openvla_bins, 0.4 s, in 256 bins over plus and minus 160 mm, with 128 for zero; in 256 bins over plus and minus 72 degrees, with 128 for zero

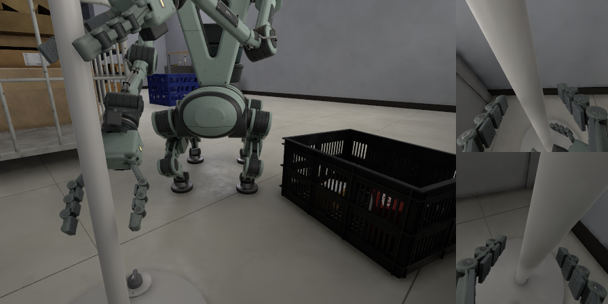R -193 110 389, 8 85 -53, -99 4 -10, 84. L -197 -128 313, -49 70 -52, -82 -17 55, 84. Camera 487, -1 -95 -31

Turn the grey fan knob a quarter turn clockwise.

128 136 123 128 128 128 185 123 135 123 128 128 128 184
